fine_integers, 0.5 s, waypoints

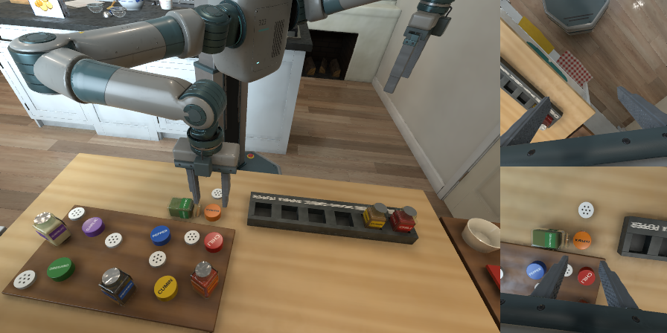R 391 -547 108, 1 0 -100, 83 56 0, 59. L 587 -17 318, 0 0 -100, 0 100 0, 128. Base. Camera 703 -799 593, -45 58 -68, 75 65 5
39082,-54653,10840,14703,27697,-1,5925,58654,-1690,31779,1,-31390,-34,12800,0,0,0

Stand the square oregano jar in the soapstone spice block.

36441,-55852,10917,20388,20780,-3105,5925,58619,-1679,31798,1,-31402,-17,12800,1,3,-2
